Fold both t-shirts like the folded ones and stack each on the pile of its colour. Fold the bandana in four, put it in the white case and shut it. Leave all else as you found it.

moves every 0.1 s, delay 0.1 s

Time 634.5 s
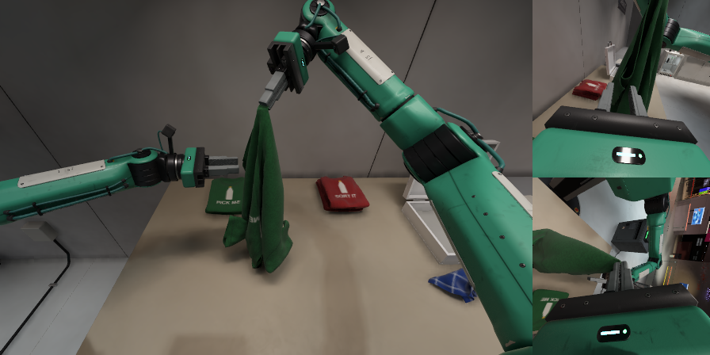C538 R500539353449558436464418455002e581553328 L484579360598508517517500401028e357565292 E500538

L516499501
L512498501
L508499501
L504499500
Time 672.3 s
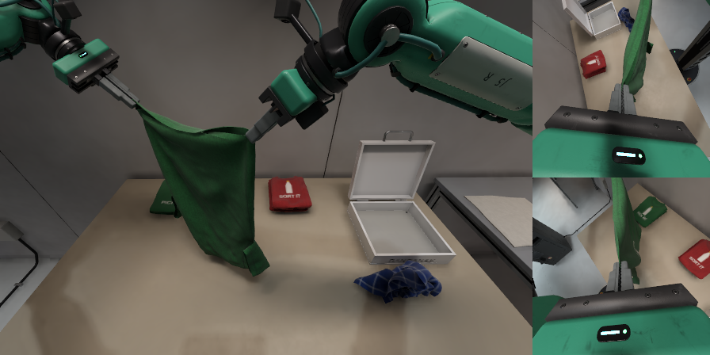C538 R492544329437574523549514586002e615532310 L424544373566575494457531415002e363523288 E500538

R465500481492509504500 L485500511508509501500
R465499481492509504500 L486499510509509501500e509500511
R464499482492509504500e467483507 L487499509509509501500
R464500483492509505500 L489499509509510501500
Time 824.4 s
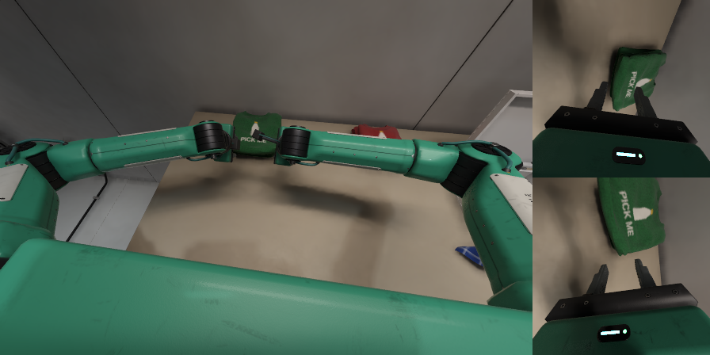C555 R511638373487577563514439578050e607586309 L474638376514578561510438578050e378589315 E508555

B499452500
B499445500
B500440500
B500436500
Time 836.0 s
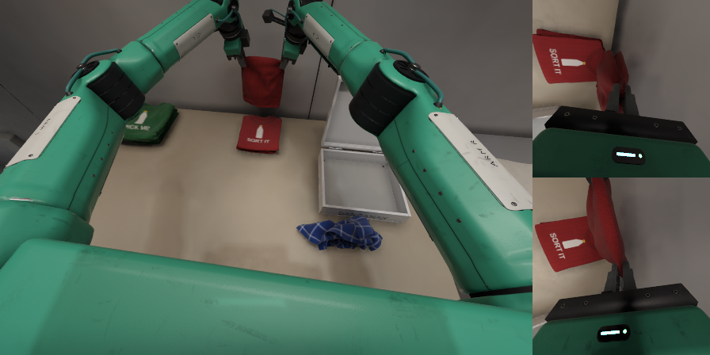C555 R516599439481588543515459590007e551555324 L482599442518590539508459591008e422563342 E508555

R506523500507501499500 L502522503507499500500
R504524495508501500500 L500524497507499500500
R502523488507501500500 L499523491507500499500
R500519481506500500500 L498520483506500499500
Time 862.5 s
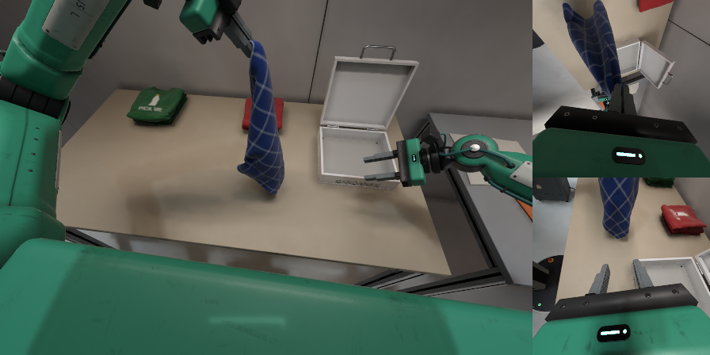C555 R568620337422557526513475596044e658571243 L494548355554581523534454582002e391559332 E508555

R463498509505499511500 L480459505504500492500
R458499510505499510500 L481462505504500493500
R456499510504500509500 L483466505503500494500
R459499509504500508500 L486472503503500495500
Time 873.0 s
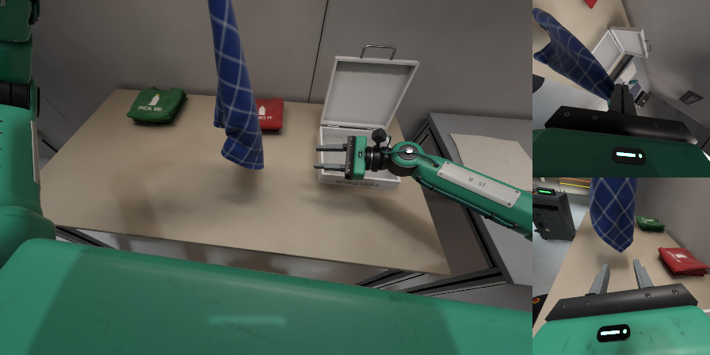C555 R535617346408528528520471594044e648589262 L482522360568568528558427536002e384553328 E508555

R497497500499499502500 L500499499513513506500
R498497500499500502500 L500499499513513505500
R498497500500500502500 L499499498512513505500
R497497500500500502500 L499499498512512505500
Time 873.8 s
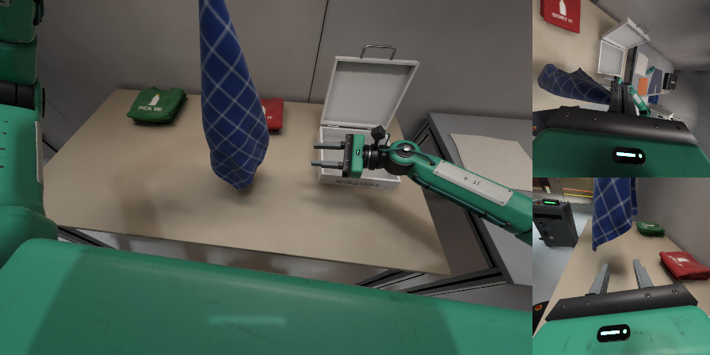C555 R533615347406523527521474594044e647592263 L482521360568568527573433483002e385554329 E508555

R497497500500500503500 L500499498512513505500
R497497500499500503500 L500499498513513505500
R498497500499499502497 L499499498513513505500
R498497500500499502497 L499499499513513505500
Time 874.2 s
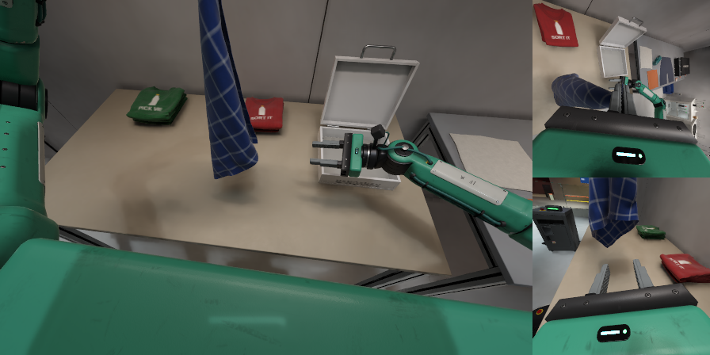C555 R532614348405519526521476595044e645594264 L482522360569568527572444458002e386555329 E508555

R497497500500500502500 L500499499512513505500
R497497500499500502500 L500499499512513505500
R497497500499500502500 L500499498513513505500
R497497500499500502500e498500504 L499499498513513505500
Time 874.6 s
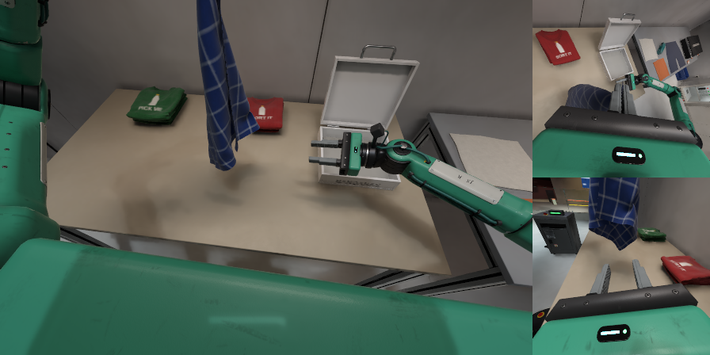C555 R531613348405517525521478595041e645596264 L482521360569568526564459435002e387555330 E508555

R497497500499499502500 L499499498513513505500
R498497500500499502500 L500499499512513505500
R498497500500500502500 L500500499512512505500
R498497500499500502500 L500499499513512505500
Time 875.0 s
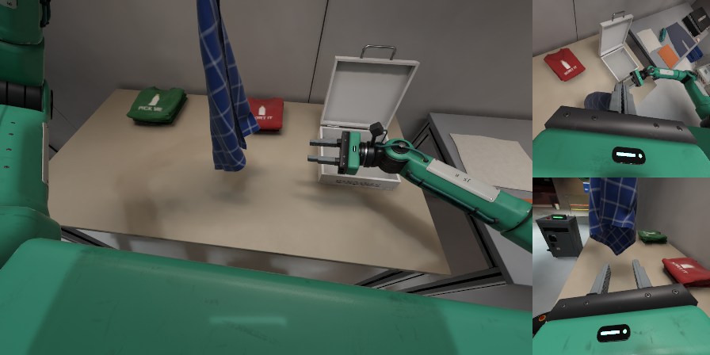C555 R530613349404514524521479596041e644596265 L482522360569568525552477418002e387556330 E508555

R497497500499500502500 L499499498513513505500
R497497500499499502500 L499499498513513505500
R497497500499499502500 L500499499513513505500
R497497500500500502500 L500499499512513505500
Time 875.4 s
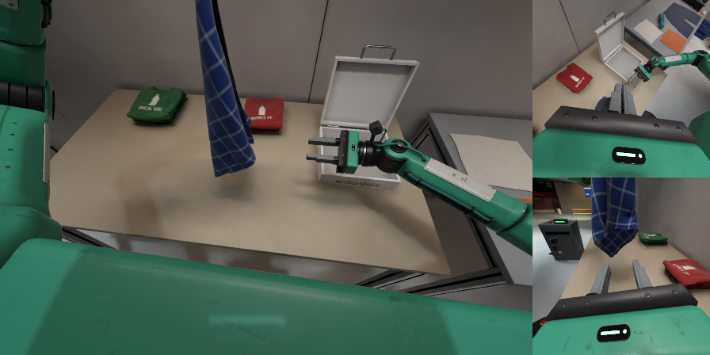C555 R529612349403512523521481596041e643598266 L481522360569568525537497407002e388556330 E508555

R498497500500500502500 L500499499512513504500
R498497500 L500499498511512504500
R498497500500500502500 L500500498510510504500
R498497500 L500499498508507503500
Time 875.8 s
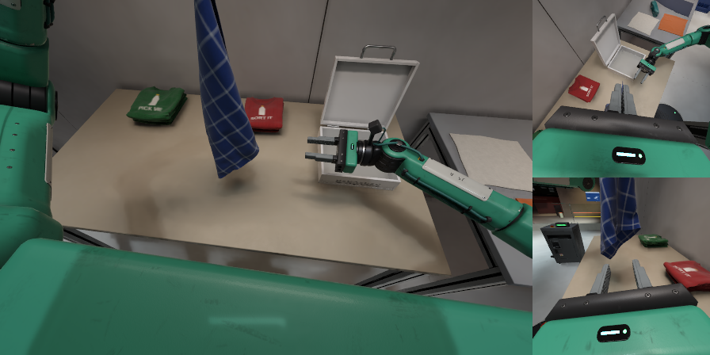C555 R528611350403509523521482596041e642599266 L482522360569568524519515403002e388557331 E508555

R499498499499500501500 L500499498505505502500
L500499499503503501500
hold
hold
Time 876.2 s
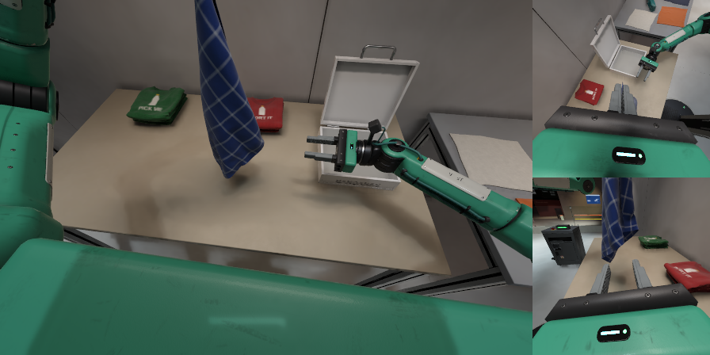C555 R528610350403508523521483596041e642600266 L482522360569568524512523403002e389557331 E508555

hold
hold
hold
R500500499 L500499498
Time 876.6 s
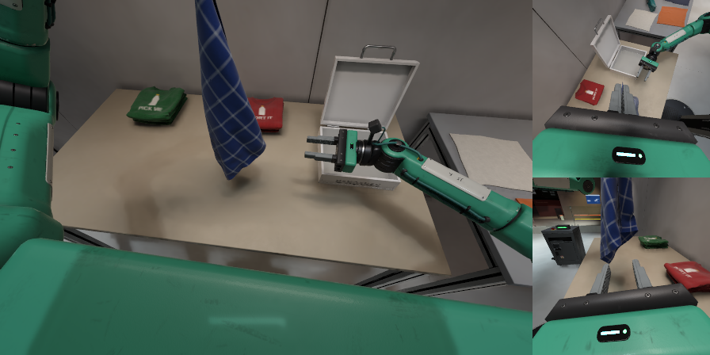C555 R528610350403508523521483596041e642600266 L482522360569568524512523403002e389557331 E508555

hold
hold
L500499498
R500499498
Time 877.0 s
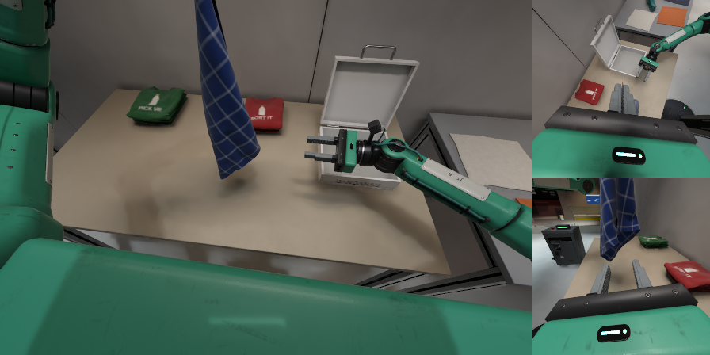C555 R528610350403508523521483596041e642600266 L482522360569568524512522403002e389557331 E508555

hold
hold
hold
hold
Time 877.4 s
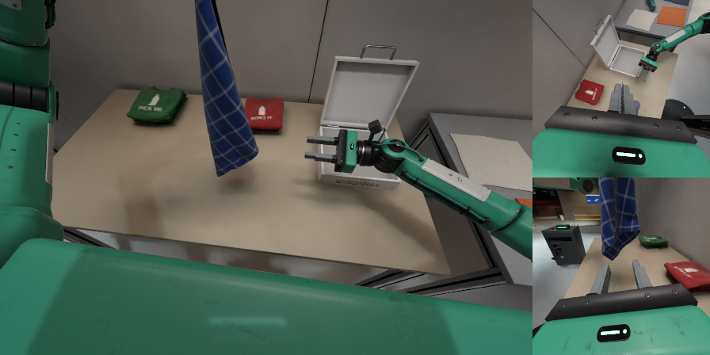C555 R528610350403508523521483596041e642600266 L482522360569568524512523403002e389557331 E508555

hold
hold
hold
hold
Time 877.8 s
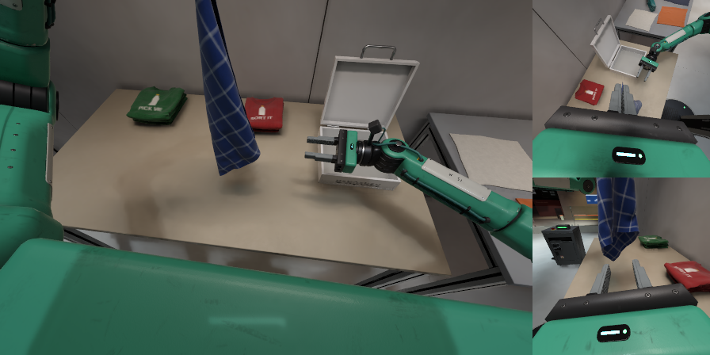C555 R528610350403508523521483596041e642600266 L482522360569568524512522403002e389557331 E508555

hold
hold
hold
hold
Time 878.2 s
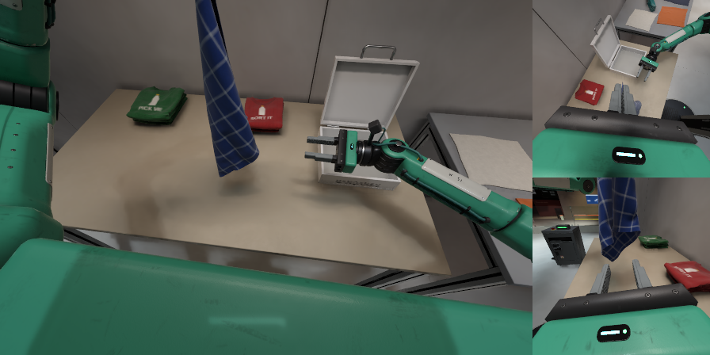C555 R528610350403508523521483596041e642600266 L482522360569568524512522403002e389557331 E508555

hold
hold
hold
hold
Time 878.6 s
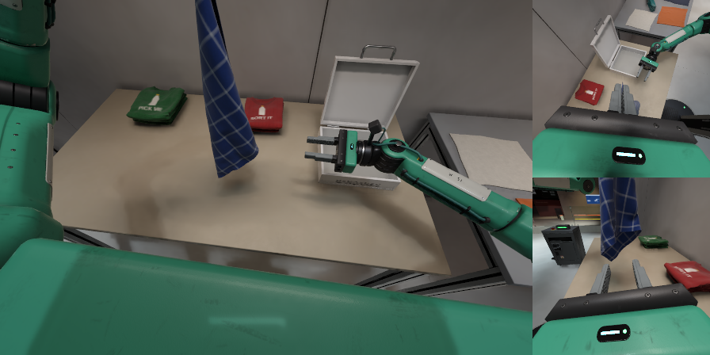C555 R528610350403508523521483596041e642600266 L482522360569568524512522403002e389557331 E508555

hold
hold
hold
hold
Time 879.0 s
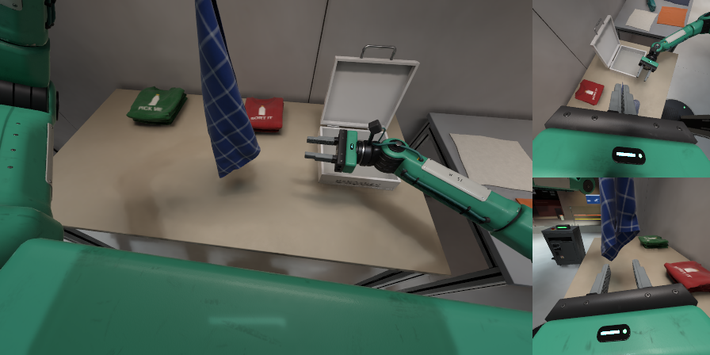C555 R528610350403508523521483596041e642600266 L482522360569568524512522403002e389557331 E508555

hold
hold
hold
hold
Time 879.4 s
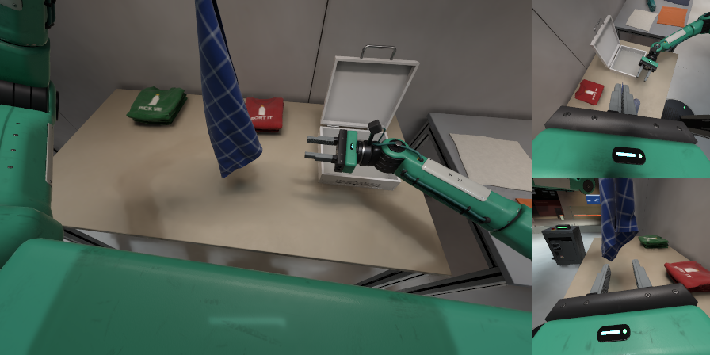C555 R528610350403508523521483596041e642600266 L482522360569568524512522403002e389557331 E508555

hold
hold
hold
hold
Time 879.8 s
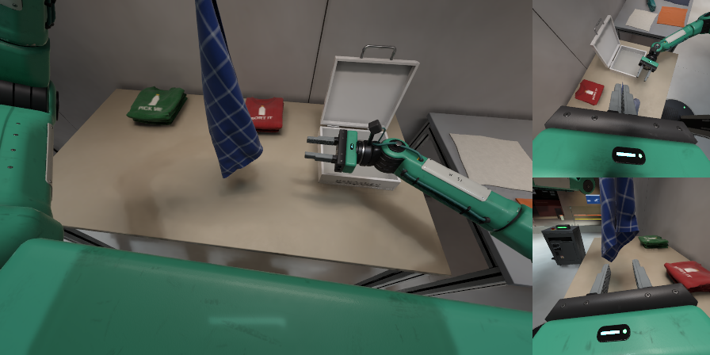C555 R528610350403508523521483596041e642600266 L482522360569568524512522403002e389557331 E508555

hold
hold
hold
hold
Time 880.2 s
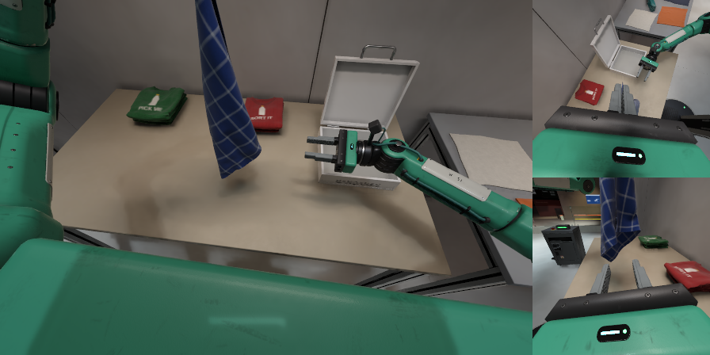C555 R528610350403508523521483596041e642600266 L482522360569568524512522403002e389557331 E508555

hold
hold
hold
hold
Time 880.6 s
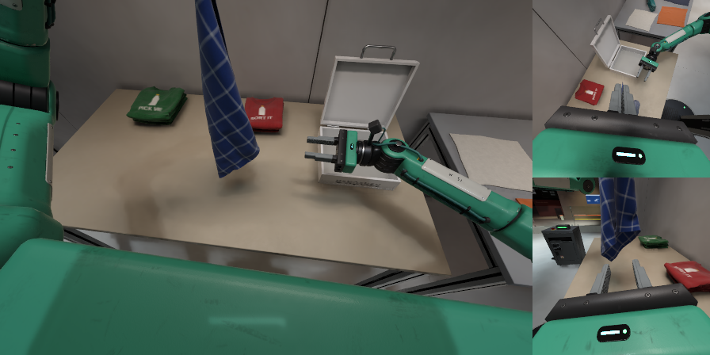C555 R528610350403508523521483596041e642600266 L482522360569568524512522403002e389557331 E508555

hold
hold
hold
hold
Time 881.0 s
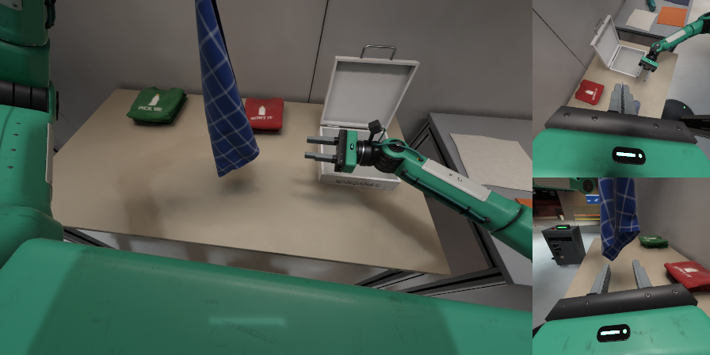C555 R528610350403508523521483596041e642600266 L482522360569568524512522403002e389557331 E508555

hold
hold
hold
hold
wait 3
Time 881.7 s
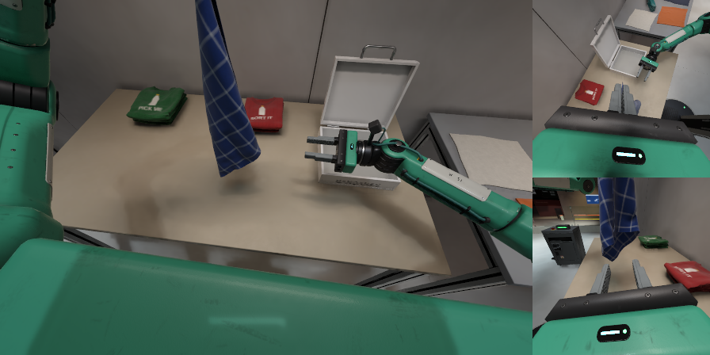C555 R528610350403508523521483596041e642600266 L482522360569568524512522403002e389557331 E508555

hold
hold
hold
hold
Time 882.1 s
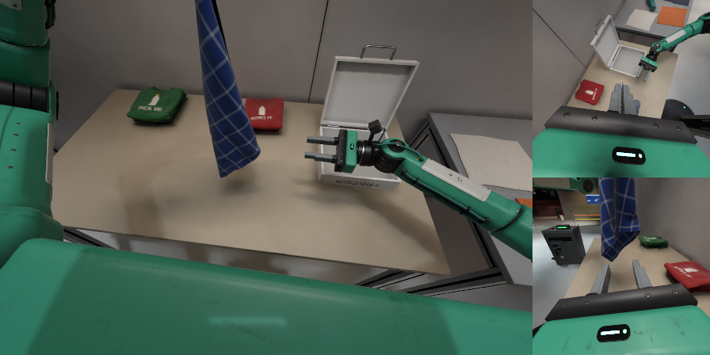C555 R528610350403508523521483596041e642600266 L482522360569568524512522403002e389557331 E508555

hold
hold
hold
hold
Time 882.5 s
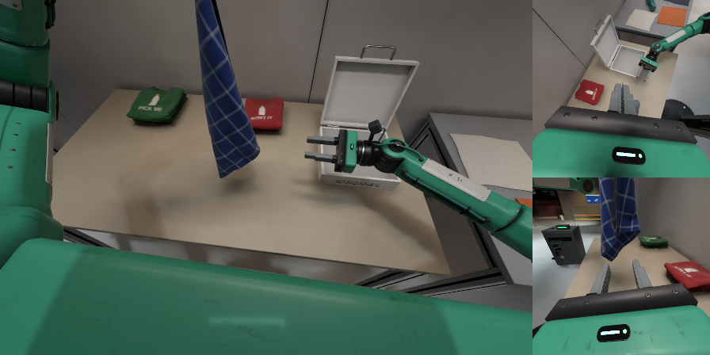C555 R528610350403508523521483596041e642600266 L482522360569568524512522403002e389557331 E508555

hold
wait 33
R497498499500499500497 L500499498500502500500
R495497499 L500499498500505501500
R492495499 L499499499500508502500
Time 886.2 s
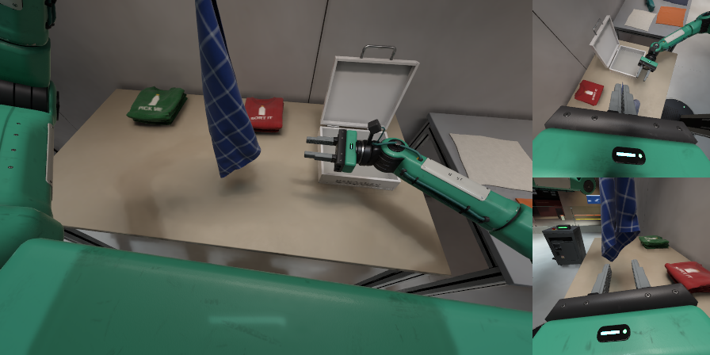C555 R527610350403508522521483596038e641600267 L482522360570568523510522403002e389557331 E508555

R489494498500500501496 L499499499500510502500
R488493498 L500499499499511501500
R488493498499500501500 L500499498499512501500
R488493498 L500499498500512501500
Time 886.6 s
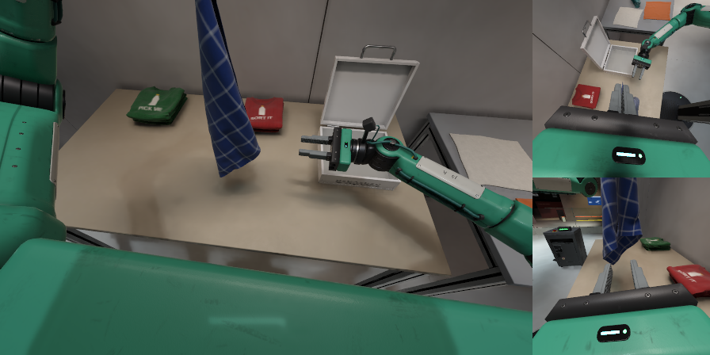C555 R523608349403507522521484597034e640600269 L482522360571570512495522402002e391557332 E508555

R488494498499499501496 L500499499500512500500
R488494498 L500499499500511500500
R488493498 L500499498500511500500e504499502
R488493498499500501500 L500499498500511499500
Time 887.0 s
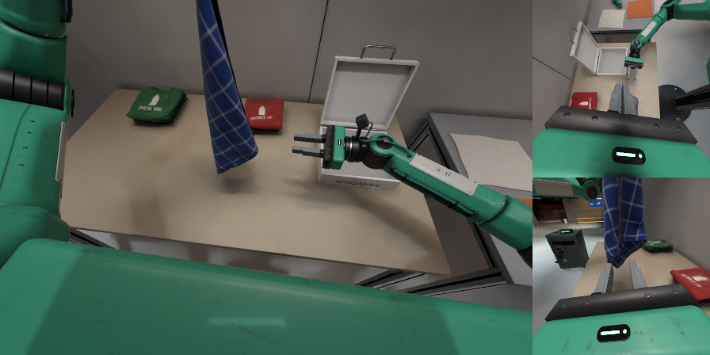C555 R518606349402506521520485597030e638600272 L482522360571570500478522405002e394558334 E508555

R488494498499500501496 L499499498500511499500e501497501
R489495498 L500500499500511499500
R491494498500499501500 L500499499500509498500
R494495498 L501499498500507498500e501498501
